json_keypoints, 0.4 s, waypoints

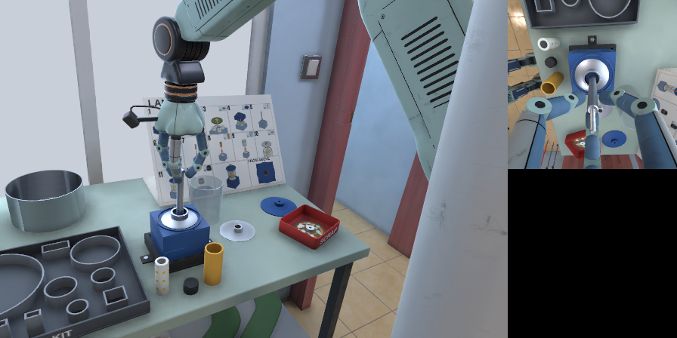R 499 174 199, 0 0 -100, 87 -49 0, 21, tips 0 -18 147, 16 9 147, -16 9 146. Camera -107 358 503, 79 -46 -41, -46 -88 10
{"arm": {"points": [499.5, 174.4, 319.3, 481.7, 184.0, 199.3, 517.3, 164.1, 199.3], "thumb": [0.0, -18.5, 146.7], "index": [16.0, 9.0, 146.7], "middle": [-15.9, 9.0, 146.5]}}

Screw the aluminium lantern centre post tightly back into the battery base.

{"arm": {"points": [500.0, 174.3, 319.4, 481.0, 165.3, 199.5, 517.9, 183.1, 199.3], "thumb": [0.0, -17.8, 146.7], "index": [15.6, 8.3, 146.7], "middle": [-15.6, 8.9, 146.5]}}
